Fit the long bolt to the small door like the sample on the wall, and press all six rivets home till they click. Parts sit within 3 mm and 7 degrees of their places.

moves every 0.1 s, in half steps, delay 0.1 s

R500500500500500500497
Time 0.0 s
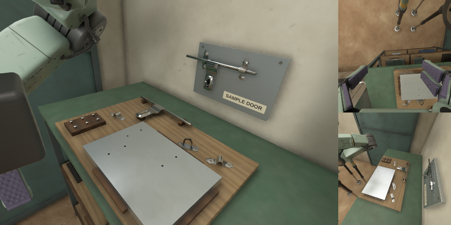C530 R472542264500600500439500579119e453507348

R507504514500496500500
R516510537500488500489
R530516567500476500500
R542524592500462500484
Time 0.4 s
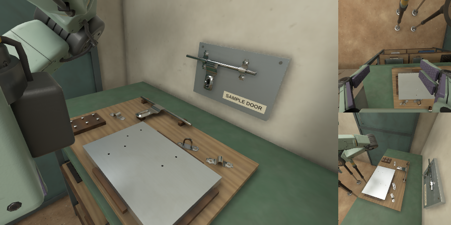C530 R475543269500600500434500575110e451509350

R549526605500450500500
R549528609500442500479
R553528614502434499500e424520531
R552528613502430499481e430508519
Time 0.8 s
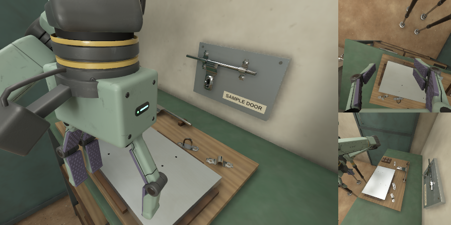C530 R485549292499600499410500544086e438518361

R552528613502428499500
R552528613503424500477
R553528614503422500500
R553528614503422498480
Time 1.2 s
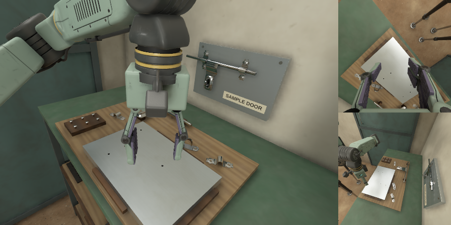C530 R497555317499600499401499490062e425520364

R550528611503424498500
R554532613502424499481
R552536610502430499500
R552542610503434498488
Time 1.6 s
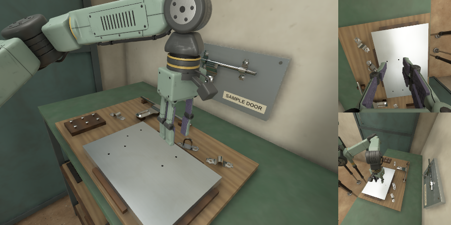C530 R508562341499600499421498438036e423520364

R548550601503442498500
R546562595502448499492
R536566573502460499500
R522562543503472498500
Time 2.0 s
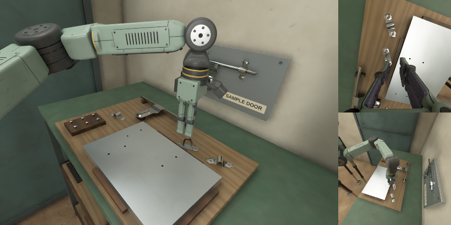C530 R517574362499600499453498412024e427524365

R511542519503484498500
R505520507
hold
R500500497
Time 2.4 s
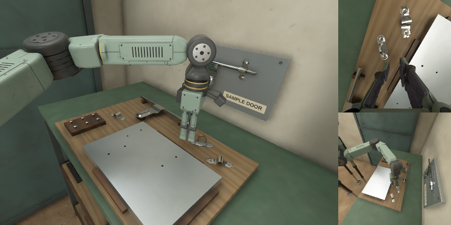C530 R519582366500600500462500408024e429528366

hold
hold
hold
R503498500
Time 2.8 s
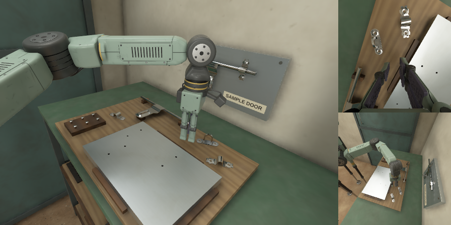C530 R519582366500600500462500408024e429528366

R513494505500498500500
R527490511500494500500
R547494518500488500500
R560502524500484500500
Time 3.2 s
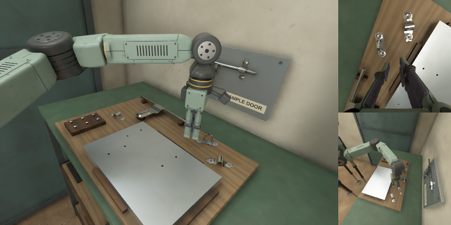C530 R523580368500600500465500406024e432528365

R553516519500486500500
R537526515500490500500
R518536509502494499500
R507540503
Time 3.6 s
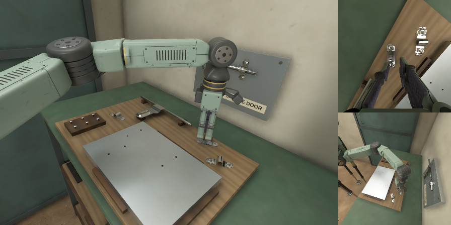C530 R533584371499600499473499404024e443530362

R500528500
R498514501
hold
hold
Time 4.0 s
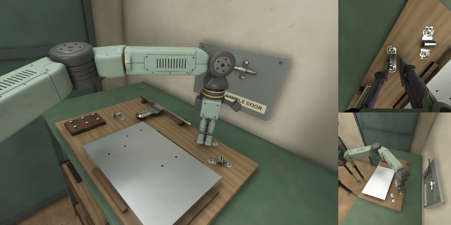C530 R533589372500600500474500404024e444533363

R500500500500500500475
hold
hold
hold
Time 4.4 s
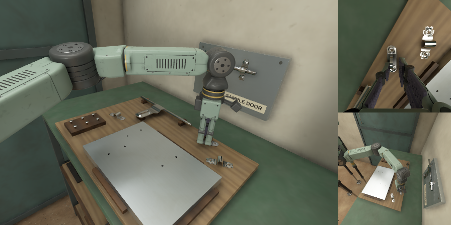C530 R533589372500600500474500404017e444533363

hold
hold
hold
hold
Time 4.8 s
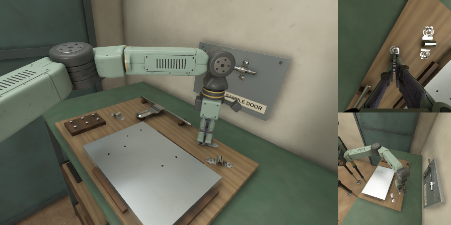C530 R533589372500600500474500404003e444533363

hold
hold
R491478497500512500500
R477456494500528500500
R448448485500548500500
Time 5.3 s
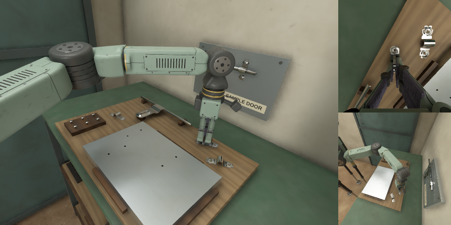C530 R532586371500600500467500405003e441531363

R419454478500568500500
R406468477498582501500
R408480476498586501500
R410490475500590503500
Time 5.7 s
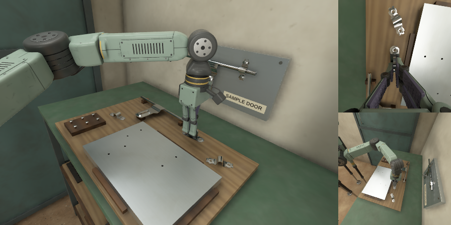C530 R518578368501600501430501428003e427528366

R410496475500592503500
R410500475498592501500
R408500476498590501500e413510497
R409500478500588503500e414496489
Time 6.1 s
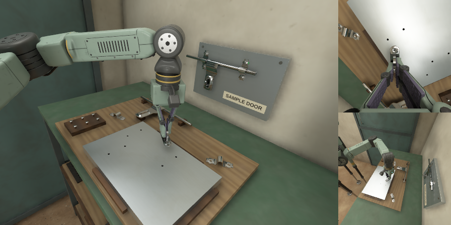C530 R498577362501600501401501489003e408531368

R407500475500588503500e412506486
R403502473498582501500e405498476
R402506475498574501500e403498470
R423514480498556501500e425514477
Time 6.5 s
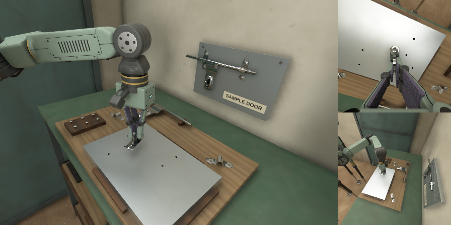C530 R478577357501600501414500551003e388531364

R452522487498534501500e456522486
R478520493500516503500e479514495
R493510497
hold
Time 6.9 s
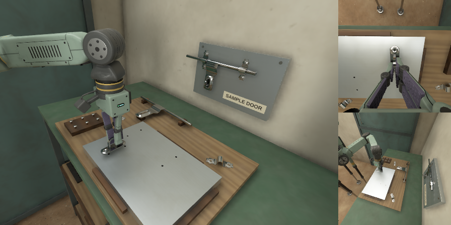C530 R466580354500600500432500573003e376534360

R500500500
hold
hold
R503506500
R506514501
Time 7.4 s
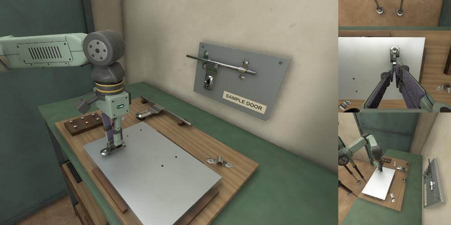C530 R466581354500600500432500573003e377534360

R504514499
R502510499
R500506500
hold
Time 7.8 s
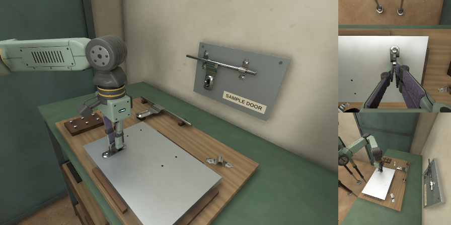C530 R466584354500600500432500573003e377535361

hold
R500500500
hold
hold
R500500500500500500518
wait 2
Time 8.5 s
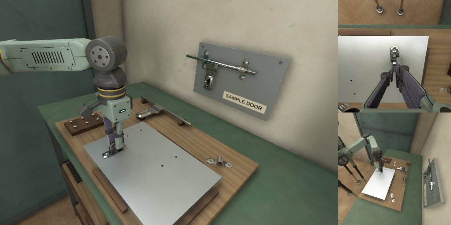C530 R466584354500600500432500573009e377535361

hold
hold
hold
R500488500
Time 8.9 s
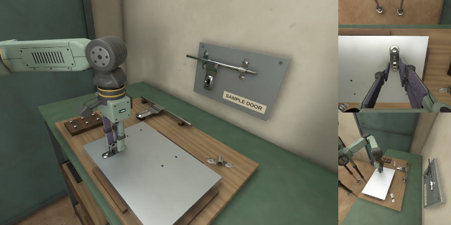C530 R466584354500600500432500573023e377535361

R500468500
R493456505
R484456516500498500500e484472487
R465466534500494500500e464474476
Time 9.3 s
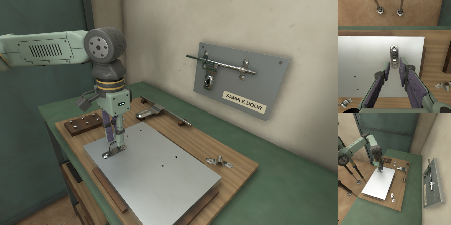C530 R466578354500600501432500573023e377532360

R440476557498488501500e441468461
R424488573498484501500e432472452
R415496581500482500500e434490454
R417504580502482499497e442512462
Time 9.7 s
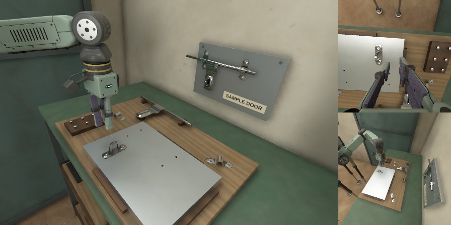C530 R454572365500600500426500568023e366526353

R416514583500482500497e451518468
R424526573501484502500
R441540556501488502500
R460550537501490502500
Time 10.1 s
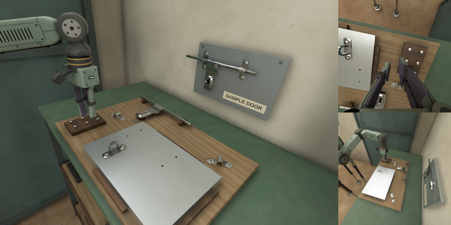C530 R436575382500600499418501558020e355530346

R482556520
R495544506
R500524500
hold
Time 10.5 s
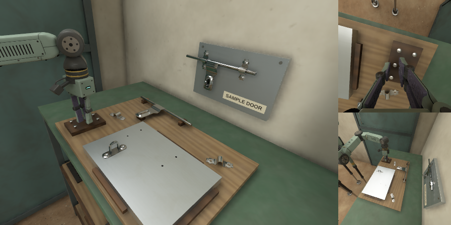C530 R431586388500600500416500554020e352536344

hold
hold
hold
R501500502500498500479
hold
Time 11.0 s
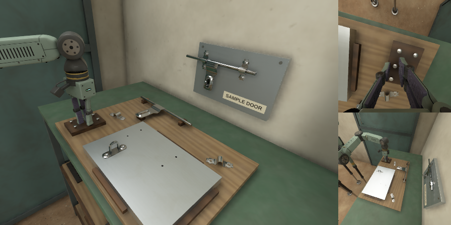C530 R431587387500600500416500554020e352536344

hold
hold
hold
hold
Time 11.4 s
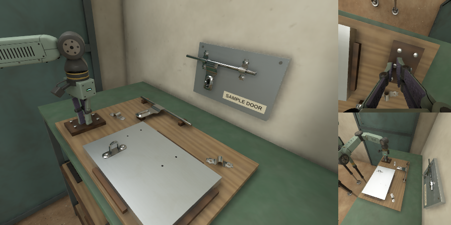C530 R431587388500600500415500553008e352536345

hold
hold
R500498500
R500492500
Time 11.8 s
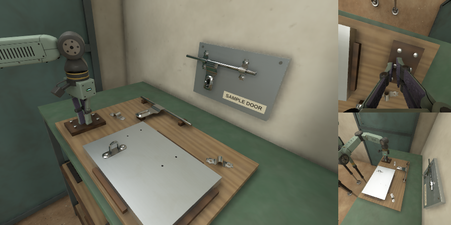C530 R431587388500600500415500553007e352536345

R502480499
R505462494
R513448484
R530444459
